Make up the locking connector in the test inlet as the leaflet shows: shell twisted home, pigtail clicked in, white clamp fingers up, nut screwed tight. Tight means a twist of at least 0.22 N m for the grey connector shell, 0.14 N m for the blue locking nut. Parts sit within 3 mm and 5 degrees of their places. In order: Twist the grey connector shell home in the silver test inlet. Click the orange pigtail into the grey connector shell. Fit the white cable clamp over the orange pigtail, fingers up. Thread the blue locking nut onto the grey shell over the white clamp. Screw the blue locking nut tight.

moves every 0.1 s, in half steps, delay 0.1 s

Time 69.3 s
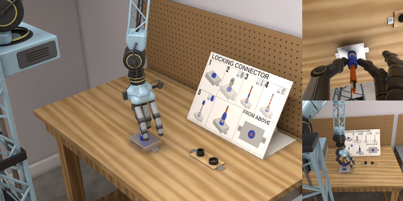C527 R479743673502600498530497405026t500474675i530594676m500523678r470595676e488558673

R500498500500610500500m500475490
R500498500500610500500
R500498500500610500500e510504449
R500498500502610500500
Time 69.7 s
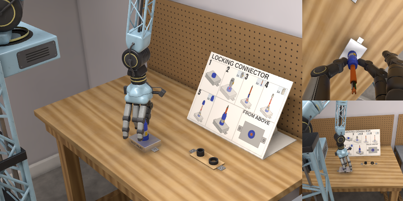C527 R479743674500600496451497413026t500474675i530594676m500523678r470595676e491559664

R500498500502610500500e513510425
R500498500502610500500
R500498500500600500500
R500498498500570500500
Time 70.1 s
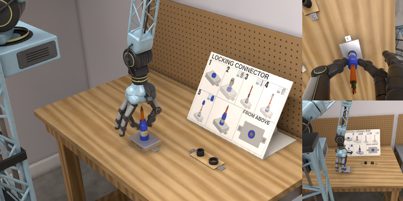C527 R479743674498600498401497486024t500475675i530594676m500522678r470595676e494562645

R500498498500538500500
R500498500500516500500t500514495m500477491
hold
hold
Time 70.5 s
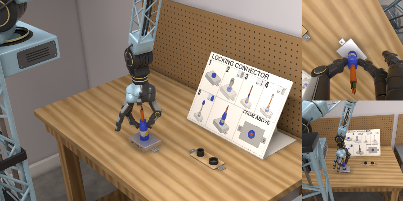C527 R479743673497600498401497511024t500475675i530594676m500522678r470595676e495564641

hold
hold
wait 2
R500496500500516498500t500517494i500501500m500473489
R500496500500530498500t500522492m500466484
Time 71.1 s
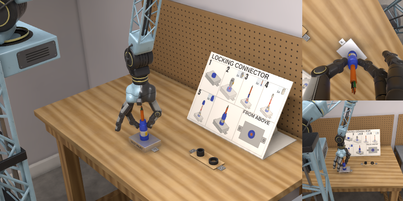C527 R479743673497600498401497511024t500475675i530594676m500522678r470595676e495564641

R500498500502534500500t500523491m500465483
R500498500502530500500i500499500
R500498502500524500500
R500498504500516500500m500464483
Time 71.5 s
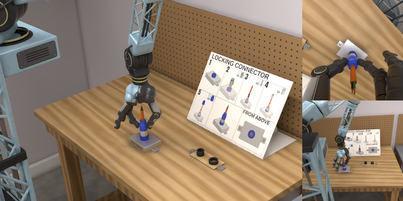C527 R479742673497600499406498534024t500475675i530594676m500522678r470595676e495566633

hold
hold
R502498506502516500500
R502498506502528500500
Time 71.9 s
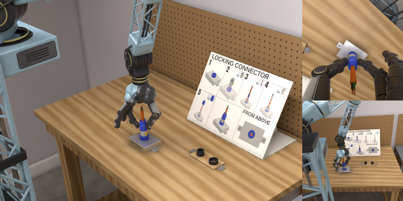C527 R479742673497600499407498537024t500476675i530594676m500522678r470595676e495566633

R502498506502532500500
R505498508500530500500
R505498510500522498500
R507498510502514498500
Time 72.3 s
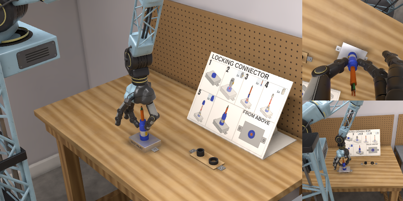C527 R478742672496600499417498556022t500476675i530594676m500522678r470595676e495568627

R507498510502508500500
hold
hold
Rt500516494m500473488
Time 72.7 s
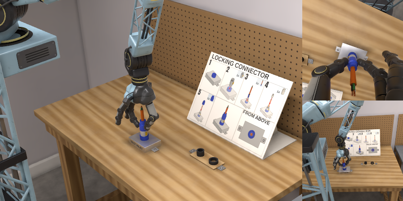C527 R478742672496600499419497559022t500476675i530594676m500522678r470595676e495569626

R507498510502500498500t500506498m500490497
Rt500499500m500500501
Rm500501500
Rt500499500
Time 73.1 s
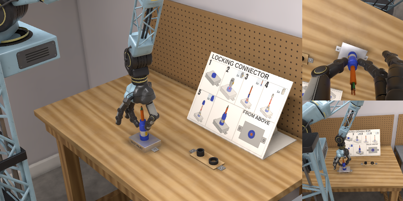C527 R478742673497600500419498558027t500475675i530594676m500524679r470595676e495569625

R502498504m500499499
R500486500500502500500t500498500m500501499
R500470500t500493500i500510495m500506499r500510495
R500448500500502500500t500487500i500517491m500511499r500517491
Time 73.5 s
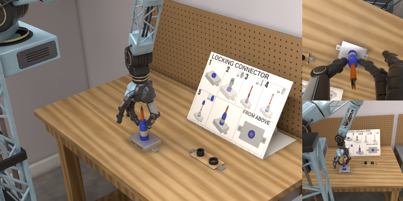C527 R479739674497600500420498559031t500472675i530596676m500526678r470596676e494566626

R498430500t500489500i500522488m500511500r500519489
R500414500t500494500i500519487m500506500r500516489
R498408500i500513490r500512491
R498414500i500505495r500510492e450412504
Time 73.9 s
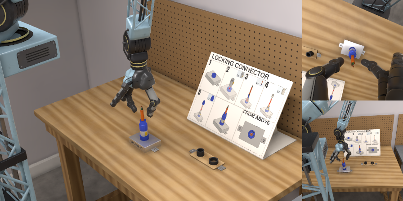C527 R479725674498600500420498560050t500462676i530618663m500536678r470615665e489552627

R498428500r500507494
R500448500
R502468500r500502498
R500484502
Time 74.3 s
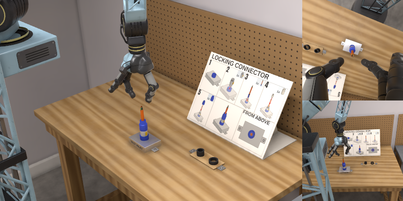C527 R479711674497600500420498560050t500462676i530617664m500536678r470624658e478535627

R500494500
hold
hold
hold
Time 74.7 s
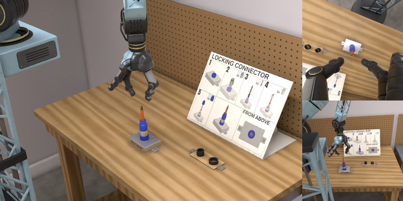C527 R479710674497600500420498560050t500462676i530617664m500536678r470624657e478535627

hold
hold
hold
hold
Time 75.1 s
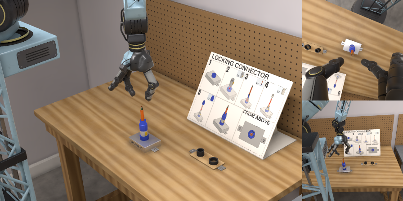C527 R479710674497600500420498560050t500462676i530617664m500536678r470624657e478535627

hold
hold
hold
hold
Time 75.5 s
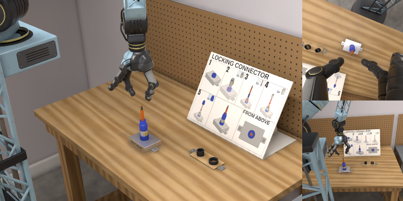C527 R479710674497600500420498560050t500462676i530617664m500536678r470624657e478535627

done
